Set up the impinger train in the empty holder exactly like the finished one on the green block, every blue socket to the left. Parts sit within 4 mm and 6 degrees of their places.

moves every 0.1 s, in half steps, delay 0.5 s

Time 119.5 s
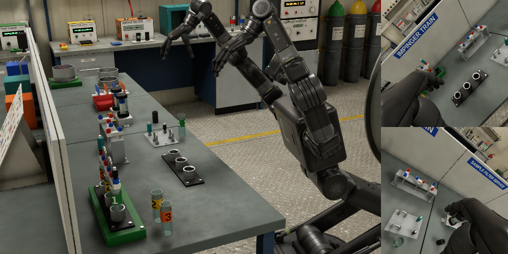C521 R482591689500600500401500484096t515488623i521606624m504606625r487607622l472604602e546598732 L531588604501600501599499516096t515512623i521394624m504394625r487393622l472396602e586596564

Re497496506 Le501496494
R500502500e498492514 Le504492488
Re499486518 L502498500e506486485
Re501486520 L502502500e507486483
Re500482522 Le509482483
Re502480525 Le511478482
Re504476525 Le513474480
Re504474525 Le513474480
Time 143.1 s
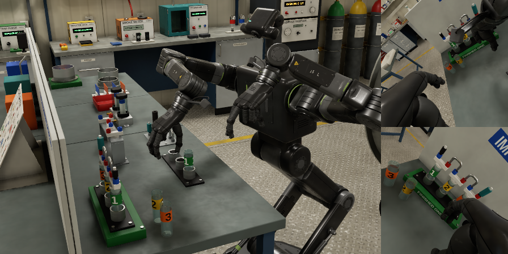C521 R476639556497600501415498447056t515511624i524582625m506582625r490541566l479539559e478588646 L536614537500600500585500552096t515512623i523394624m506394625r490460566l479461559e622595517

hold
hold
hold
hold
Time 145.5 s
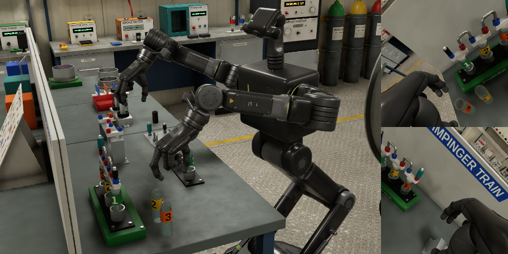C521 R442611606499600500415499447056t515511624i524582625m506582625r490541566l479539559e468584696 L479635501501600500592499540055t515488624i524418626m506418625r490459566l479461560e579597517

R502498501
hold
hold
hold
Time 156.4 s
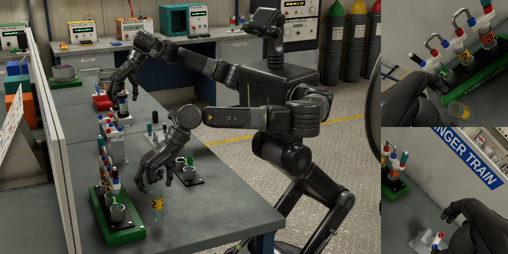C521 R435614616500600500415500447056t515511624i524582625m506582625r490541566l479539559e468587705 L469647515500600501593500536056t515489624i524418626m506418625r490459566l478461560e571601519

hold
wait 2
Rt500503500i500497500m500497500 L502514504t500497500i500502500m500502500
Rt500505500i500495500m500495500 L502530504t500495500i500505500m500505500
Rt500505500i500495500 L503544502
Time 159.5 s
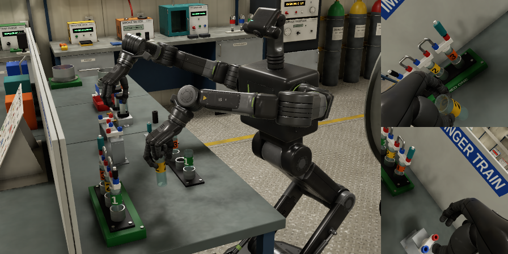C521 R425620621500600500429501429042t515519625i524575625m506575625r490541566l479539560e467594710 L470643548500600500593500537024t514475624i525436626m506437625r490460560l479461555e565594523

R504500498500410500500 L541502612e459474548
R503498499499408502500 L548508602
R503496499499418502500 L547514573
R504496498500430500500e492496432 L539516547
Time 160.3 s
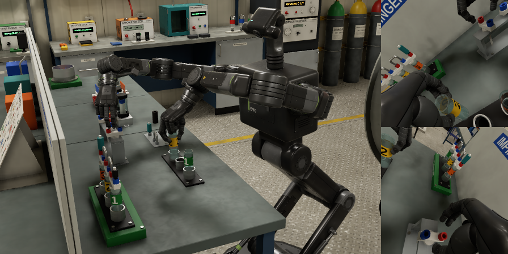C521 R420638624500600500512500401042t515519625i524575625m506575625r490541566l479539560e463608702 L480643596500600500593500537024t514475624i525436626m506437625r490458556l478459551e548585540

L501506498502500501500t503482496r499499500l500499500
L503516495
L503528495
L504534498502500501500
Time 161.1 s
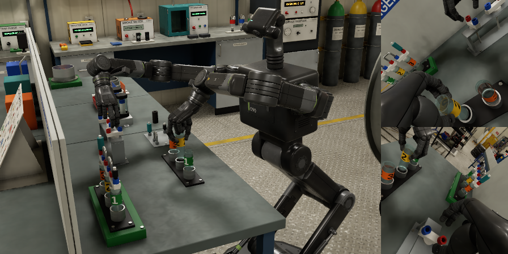C521 R420638624500600500536500407042t515519625i524575625m506575625r490541566l479539560e462607696 L484647599500600501593500537024t514475624i525436626m506437625r490457556l478458551e547587540

R504496500 L503506499
hold
hold
hold
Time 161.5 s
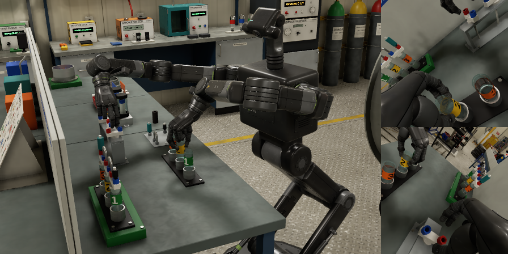C521 R420638624501600500537500407042t515519625i524575625m506575625r490541566l479539560e462607696 L484654599499600501593500537024t514475625i525436626m506437625r490457556l478458551e546590539

R503512499t500504500i500498500m500497500 Lt503486497i498510497m500504499
R503528499502500501500t500506500i500496500m500495500 L503498499t501495499i499503499m500501499
R503542499i500496500m500495500 Lt500501500i500499500m500499500
R503544499t500505500i500496500m500495500 L503496499t500501500i500499500m500499500
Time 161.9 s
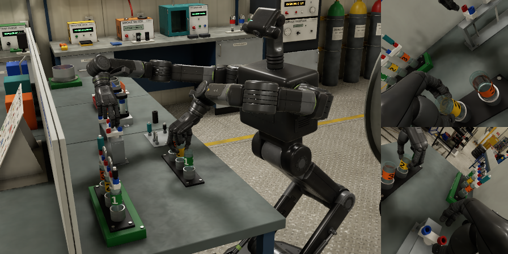C521 R420638624500600500537500407042t515519625i524575625m506575625r490541566l479539560e462607696 L484656599499600501593500537024t514475625i525436626m506437625r490457556l478458551e545591539

R504536500t500505500i500496500m500495500 L503488499t500502500i500498500m500498500
R504522500i500496500m500495500 L503476499t500502500i500498500m500498500e505482503
R503508499t499505500i500496500m500495500 L503460499t500505500i500493500m500494500r500501501l500501501
Rt499505500i500496500m500495500 L503446499t500509499i499488499m500489500r500503503l500500503
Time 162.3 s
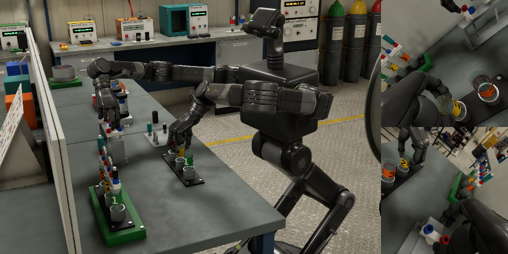C521 R420642624500600500537500407034t515523625i524573625m506572625r490541566l479539560e462609697 L484656599499600501593500537025t515476625i525435626m506437625r490457556l478458551e545591539

Rt500505500i500496500m500495500 L507428497500498500500t501512499i499485499m500485500r500502506l500501504
Rt500505500i500496500m500495500 L510412492500496500500t501507500l501502506
Rt500500499i500496500m500499499 L521398485500494500500l501502503e535450496
Rt500500499i500495500m500500499 L535394474500494500500i500499500m501498500r500500502e548448490
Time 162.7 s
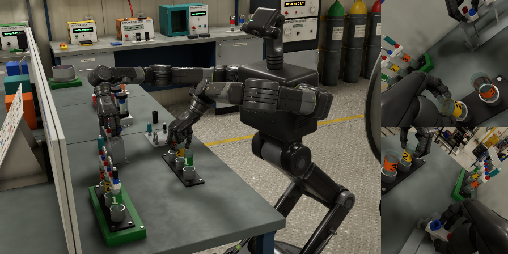C521 R420648624500600500537500407023t515529625i524567625m506565626r490541566l479539560e462612698 L484652599499600501593500537032t514479625i525432626m506433625r490458556l478458551e546589540

R504488500i500497500 L551400463r500500502l500500502e563454478
R504472500t501511498i499498499m500495499r500500499l500500499 L563412452500496500500
R503444499t502520495i499495498m500491497r500500497l500500497 L576424441498494499500r500500502
R504422498t503525492i498492497m499488496l501500497 L583438434498494499500r500500502
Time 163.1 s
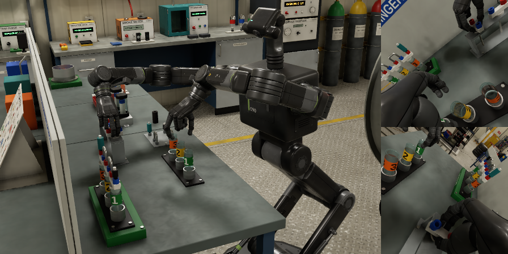C521 R420648624500600500537500407016t515532625i524563625m506562626r490541566l479539560e462612698 L485637598499600501592500539056t515489624i524417625m506419625r490460562l478460557e551581539

R504400498t502522492i499490497m499488495r500500497e505448480 L589452432500494500500
R504392498500504500500i498489496m499487494r500500497l501501497 L591464429l501501501
R511410493500516500500 L593472428499496497500
R524440487500530500500r500500497 L594480427499494497500e606524462
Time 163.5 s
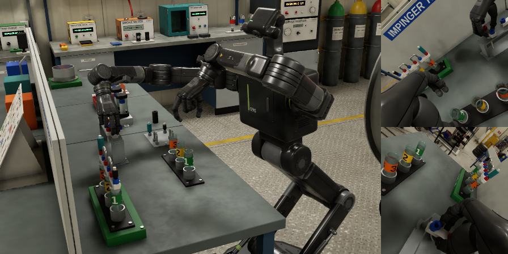C521 R420644624500600501537500407014t515533624i524562625m506562626r490541565l479539559e462611697 L496619589499600501591500542056t515489625i524418625m507418625r490460564l478460559e565574533

R542462477502540501500m500488495r500500497l500500498 L594486427e613532466
R559470468499544502500 L594492427500494500500
R573478458499544502500t501521492r499501497l500500498 L594496427498494499500
R580480453498544499500 L594500427498494499500
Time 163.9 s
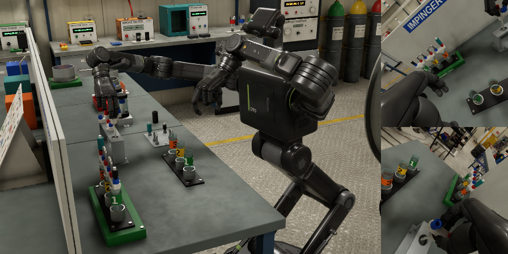C521 R420627624500600500536500407012t516534624i523562625m506561626r490541562l479540556e462603694 L511612578499600501590501544056t515489625i524418625m507418625r490460566l478461559e579575526

R581484451500542500500 L591504429499496497500
R581488451500542500500r500501499l500501499e509470505 L585508435501496498500
R581492451498542499500e509462496 L565514451498494499500
R581492451498544499500e508462484 L544516466498494499500
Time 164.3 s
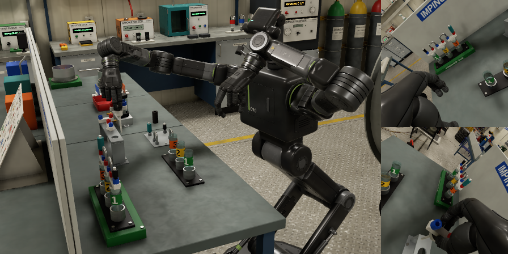C521 R431620618499600500507501400012t515534624i523562625m507561626r490541558l479540553e464599703 L531610561499600501588500548056t515489625i524418625m507418625r490460566l479461560e606584518

R579492455498544499500i499490497r500501499l500501499e508460472 L521512485
R579496455498542499500e508458460
R580496453499542497500e511452451
R581496451501544498500
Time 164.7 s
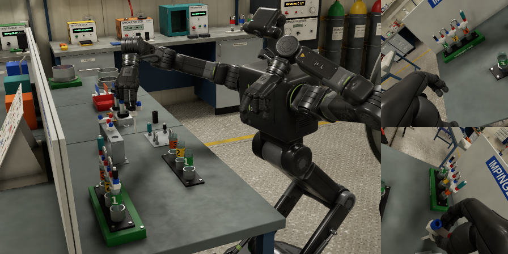C521 R446618608499600501479501402012t515534624i523562625m507561626r490542557l478541552e466593704 L547612549500600501586500551056t515489625i524418625m507418625r490460566l479461560e625597517

R580498453500544500500
R580498453500544500500
R580500453498544499500
R579502452500544500500m499487494
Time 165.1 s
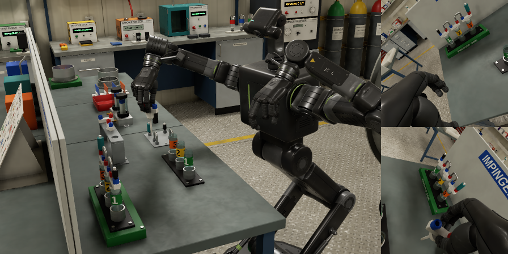C521 R460617600500600500456500410013t515534624i523562625m507561626r490543556l478542551e467588700 L550614546500600500585500552056t515489625i524418625m507418625r490460566l479461560e628600518

R573508458500542500500e541456410
R562512463500542500500
R546514474498544499500
R528516485498542499500
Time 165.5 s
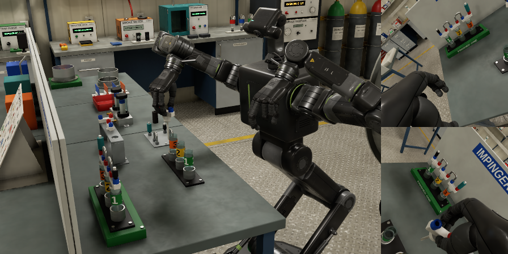C521 R475617590500600501432501427013t515534624i523562625m507561626r490543556l478542551e470578687 L550614546500600500585500552056t515489625i524418625m507418625r490460566l479461560e628599518

R512510496500526500500
R502504501500512500500
hold
R501498503
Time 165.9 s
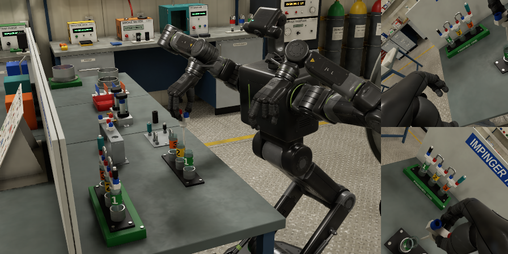C521 R489619582500600501414500449013t515534624i523562625m507561626r490543556l478542551e477570670 L550614546500600500585500552056t515489625i524418625m507418625r490460566l479461560e628599518

hold
hold
R500512504503496499500
R500530507504494500500
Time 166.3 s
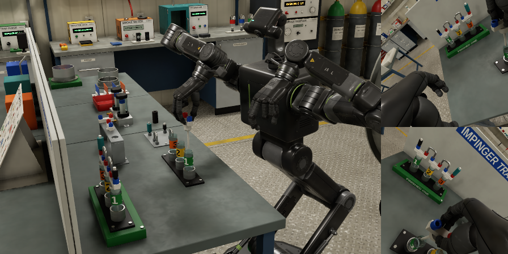C521 R491621581500600500407500464013t515534624i523562625m507561626r490543556l478542551e481568662 L550614546500600500585500552056t515489625i524418625m507418625r490460566l479461560e628599517

R500554507
R500566504t500520493e491522488
R501572503e491524485
R499566502e491526485
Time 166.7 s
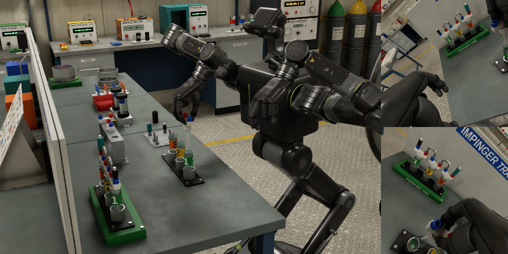C521 R492622581500600501407501463013t515534624i523562625m507561626r490543556l478542551e481569662 L550614546500600500585500552056t515489625i524418625m507418625r490460566l479461560e628599518

R501554503e492522486
R501540503
R501526503
R501520503 L501498503
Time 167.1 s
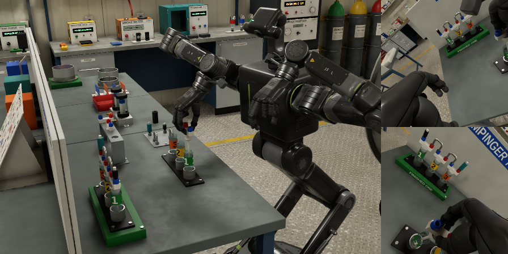C521 R491634581500600503408501461013t515534625i523562625m507561626r490543556l478542551e479573660 L550614546500600500585500552056t515489625i524418625m507418625r490460566l479461560e628599517

R499514502i499491497m499486493
R499510502
hold
R501500503
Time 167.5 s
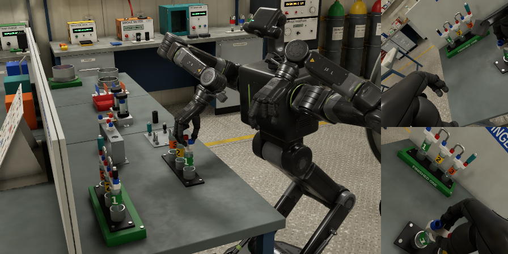C521 R492642581500600503408501461013t515534625i523562625m507561626r490543556l478542551e478576659 L550614546500600500585500552056t515489625i524418625m507418625r490460566l479461560e628599517

hold
hold
Rt500511497i499496499m499493497
Rt500499500i500499500m500499500
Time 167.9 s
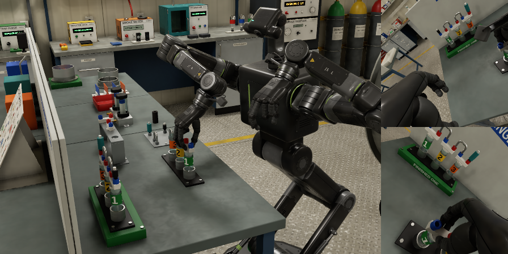C521 R491645581500600502408501461012t515534625i524561625m507561625r490543556l478542551e477578658 L550614546500600500585500552056t515489625i524418625m507418625r490460566l479461560e628599518

Ri500501500m500501500
R501498503t500499500i500502500m500502500
R501492503t500499500i500503500m500502500
R499482502t500498500i500503500m500503500
R499468502t500491500i500508500m500508500r500500503l500499503
R497458505500502500500t500487500i500512500m500512500r500499504
R489454514500516500500i500509500r500498507l501498506
R473458528500530500500l500499503
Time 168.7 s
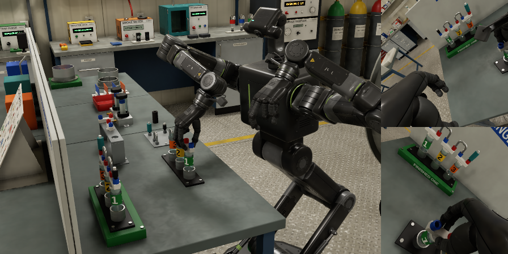C521 R492645581500600502408501461016t515531625i524563625m507563626r490543556l478542551e477578658 L550614546500600500585500552056t515489625i524418625m507418625r490460566l479461560e628599518

R452470548500538500500m499501500r500500504l500500503e499480532
R431480566500538500500r500500502l500500502e490486550
R419488579500540500500r500500502
R414494583500540500500t500501500
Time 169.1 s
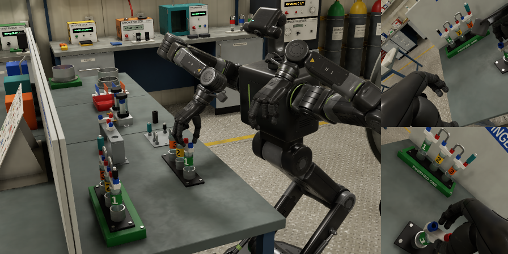C521 R491641581500600503408501461032t515524625i524571626m507570626r490542558l478541553e478576659 L550614546500600500585500552056t515489625i524418625m507418625r490460566l479461560e628599518

R415498581499540502500r500500502l501500501
R415500581499538502500e485506563
R416500582500540500500
R415498584500540500500l500499501
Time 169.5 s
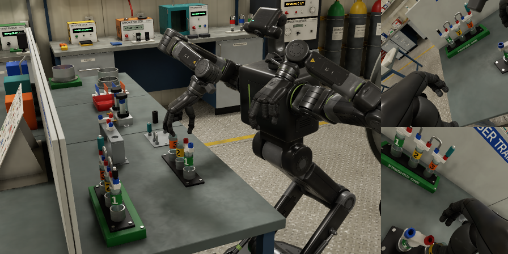C521 R484634589501600502402501482043t515518625i524575625m506576626r490541564l478540557e478572665 L550614546500600500585500552056t515489625i524418625m507418625r490460566l479461560e628599517

R416498582500540500500
R415498581499538502500e493512554
R414498583499540502500e496510549
R414498583501540503500e497512547
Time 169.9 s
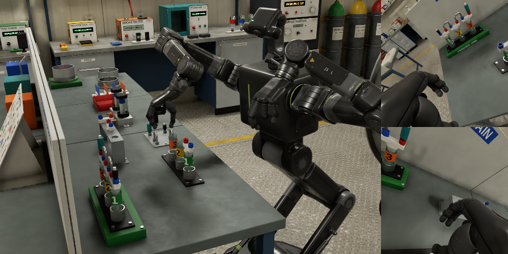C521 R465634606501600501401501512042t515518625i524575625m506575626r490541566l479540559e473574681 L550614546500600500585500552056t515489625i524418625m507418625r490460566l479461560e628599518

R416500582502540501500e496514540
R416500582502538501500e495516535
R415500581500538500500e496516533
R414502583499540502500e496516526
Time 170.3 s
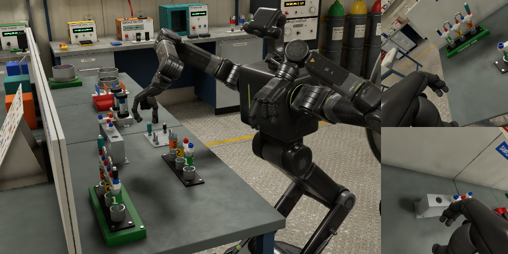C521 R449634622501600500407501538042t515519625i524575625m506575626r490541566l479539560e471577692 L550614546500600500585500552056t515489625i524418625m507418625r490460566l479461560e628599518

R414504583499540502500
R416504582501540503500
R421508578502540501500
R427510573502540501500
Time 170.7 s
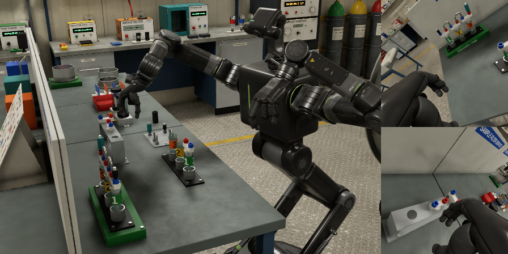C521 R432634638501600500420501560042t515519625i524575625m506575626r490541566l479539560e470580700 L550614546500600500585500552056t515489625i524418625m507418625r490460566l479461560e628599518

R443514554500538500500
R461514537499536502500e491512476
R481508519501524503500
R495502509
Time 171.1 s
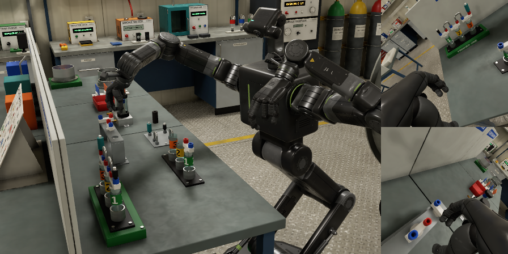C521 R416635653501600500439501579042t515519625i524575625m506575626r490541566l479539560e469584702 L550614547500600500585500552056t515489625i524418625m507418625r490460566l479461560e628599518

R502498501
hold
hold
hold
